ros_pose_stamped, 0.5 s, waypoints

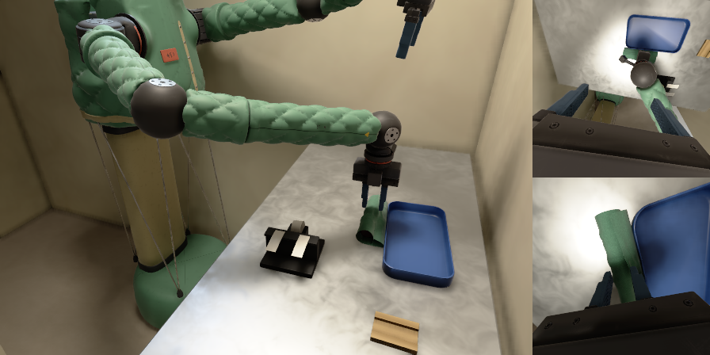R 925 -203 65, 0 1 -100, 100 7 0, 32. L 948 -143 453, -18 8 -98, -1 -100 -8, 110. Base. Camera 1059 -1034 579, -42 78 -47, 89 46 -4
right_pose: {position: {x: 0.9247, y: -0.2029, z: 0.0647}, orientation: {x: -0.683, y: -0.730, z: -0.003, w: 0.001}}
right_gripper: {position: 0.0316}
left_pose: {position: {x: 0.9475, y: -0.1429, z: 0.4528}, orientation: {x: -0.995, y: 0.000, z: 0.090, w: 0.040}}
left_gripper: {position: 0.1100}
base: {forward: 0.0000, left: 0.0000, turn_left: 0.000}

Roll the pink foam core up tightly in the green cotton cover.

right_pose: {position: {x: 0.9250, y: -0.2023, z: 0.0643}, orientation: {x: -0.683, y: -0.730, z: 0.000, w: 0.000}}
right_gripper: {position: 0.0845}
left_pose: {position: {x: 0.9476, y: -0.1432, z: 0.4528}, orientation: {x: -0.995, y: 0.000, z: 0.089, w: 0.040}}
base: {forward: 0.0001, left: 0.0001, turn_left: 0.001}
